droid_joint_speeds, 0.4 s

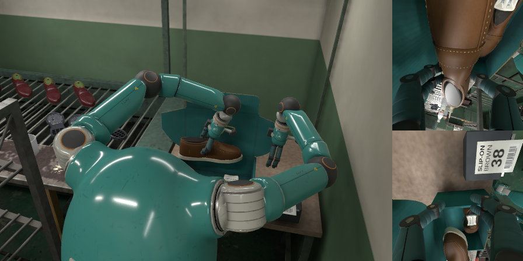R joints 74 47 -45 73 -99 100 25, 554 -220 943, -5 12 -99, -98 -20 2, 47, tips 0 -33 146, 12 32 147, -12 32 147. L joints 115 21 -103 69 -75 91 -92, 497 42 966, 3 42 -90, -93 -33 -18, 45, tips 0 31 145, 12 -31 146, -12 -30 146. Torso joints 479. Base. Camera -531 -360 1756, 77 33 -55, 40 -92 1

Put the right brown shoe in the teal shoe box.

[0.01, 0.01, 0.00, 0.01, 0.00, 0.00, 0.00, 0.62, 0.000, 0.000, 0.000, 0.000, 0.000, 0.000, 0.000, 0.000, 0.000, -0.02, -0.17, 0.01, -0.28, -0.06, -0.01, -0.32, 0.76, 0.000, 0.000, 0.000, 0.000, 0.000, 0.000, 0.000, 0.000, 0.000, -0.002, 0.000, 0.000, 0.000]
